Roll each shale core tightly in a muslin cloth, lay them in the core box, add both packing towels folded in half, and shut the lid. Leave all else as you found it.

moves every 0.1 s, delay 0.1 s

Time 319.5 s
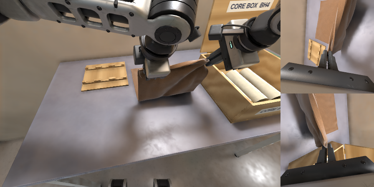C549 R558560334491583554485445582005e621538269 L505560325490584554515555418005e439507303 E500549

R505524476491500498500 L505524477491500498500
R505523476491500498500 L504524476490500499500
R504523477491500498500 L504524476491500499500
R504523477490500499500 L504523477491500498500
R504523477490500499500 L504522478491500498500
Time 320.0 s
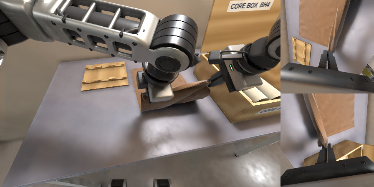C549 R560574320493592539483460590005e624540261 L508574310493592538517539409005e442517306 E500549

R504522478491500498500 L504521478491500498500
R504520480491500498500 L504521479491500499500
R504519481491500498500 L503520481491500499500
R504518482491500498500 L503518482491500498500
R503517483492500499500 L503516483492500498500
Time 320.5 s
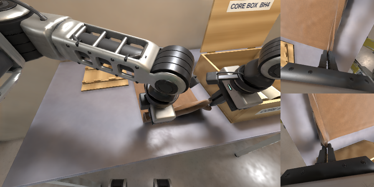C549 R562585309496597523483476596005e625541258 L510586299495597522518523404005e443526307 E500549

R503515484493500499500 L503515485493500499500
R503514485493500499500 L503514486494500499500
R503513486493500499500 L502514487494500499500
R502512488494500499500 L502512488494500499500
R502509491495499499500 L502509490495500499500
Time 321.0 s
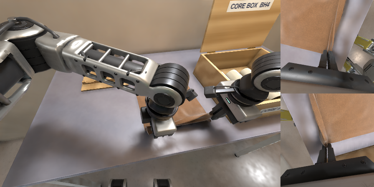C549 R564593301498599511482489598005e625542256 L511593291498599510518510402005e444532307 E500549

R501506494496499499500 L501506493497500499500
R501504496497500499500 L500504495497500500500
R501503498 L500502498
R500501499
hold
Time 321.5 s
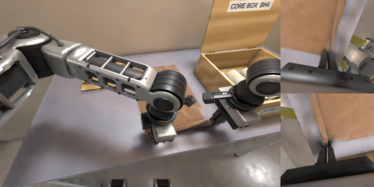C549 R564596298500600506482494598005e625543256 L512596289499600505518505402005e444534307 E500549

hold
hold
R501501499 L500501499
R501501497499500500511 L501502497499500499510
R501502495 L501502495
R501502494498501500514 L501501495499501500515
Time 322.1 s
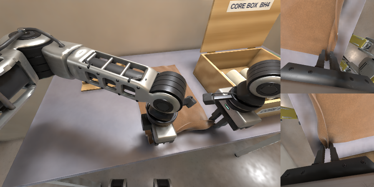C549 R565596298500600505482495598016e625543256 L512596288499600504518504402015e444535307 E500549

R501501494498501500500 L501501494498501500500
R501501494498501500513 L501501493497501500514e502500500
R501501494498501499500 L501501494e502500500
R501499495498501499500 L502499495498501499500e501499500
R501492496 L501492496
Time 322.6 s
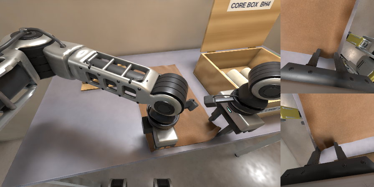C549 R565596294500600502483498599044e626542255 L512596285499600501517501401044e444535307 E500549

R501485497 L500486497
R500481497 L500481498
R500481499 L500481499
R498483506 L499483505
R496487513e495498515 L498487513
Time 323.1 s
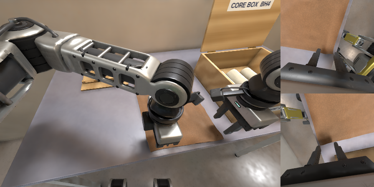C549 R565588293501600501484499599044e626540255 L512588284500600500516500401044e444531307 E500549

R492490521e491502523 L496490523
R490491528 L494490530
R489493532 L494492533
R490495532500500500500 L494495532
R492497526 L495497526
